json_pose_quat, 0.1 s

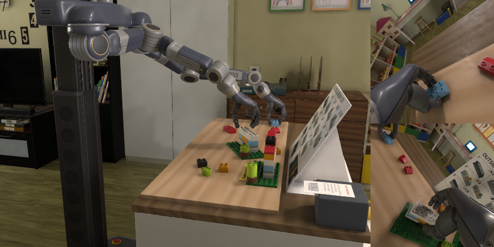R 550 98 108, 0 0 -100, 91 41 0, 43, tips 15 17 124, 24 75 125, 7 75 125, -10 41 60, -21 39 55. L 648 495 33, -1 0 -100, -99 -17 1, 29, tips 15 -22 125, 24 -66 126, 7 -67 126, -10 -40 66, -21 -39 59. Base. Camera 716 -1288 456, -27 93 -24, 96 28 -1
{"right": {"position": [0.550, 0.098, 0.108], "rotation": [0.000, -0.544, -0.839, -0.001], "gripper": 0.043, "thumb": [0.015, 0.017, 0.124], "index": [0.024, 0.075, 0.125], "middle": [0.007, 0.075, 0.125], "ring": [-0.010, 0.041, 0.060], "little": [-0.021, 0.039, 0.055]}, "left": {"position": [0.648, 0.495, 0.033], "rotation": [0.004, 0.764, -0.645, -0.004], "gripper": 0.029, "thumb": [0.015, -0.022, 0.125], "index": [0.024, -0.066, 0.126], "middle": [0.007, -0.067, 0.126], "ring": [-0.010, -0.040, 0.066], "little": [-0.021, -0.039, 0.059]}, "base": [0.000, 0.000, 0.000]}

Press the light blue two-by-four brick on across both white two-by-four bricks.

{"right": {"position": [0.545, 0.055, 0.113], "rotation": [0.000, -0.565, -0.825, 0.000], "index": [0.025, 0.075, 0.125], "middle": [0.006, 0.075, 0.125], "ring": [-0.010, 0.041, 0.064], "little": [-0.021, 0.039, 0.056]}, "left": {"position": [0.648, 0.495, 0.036], "gripper": 0.012, "thumb": [0.016, -0.037, 0.121], "index": [0.023, -0.059, 0.124], "middle": [0.006, -0.061, 0.123], "ring": [-0.010, -0.040, 0.063], "little": [-0.021, -0.039, 0.056]}}
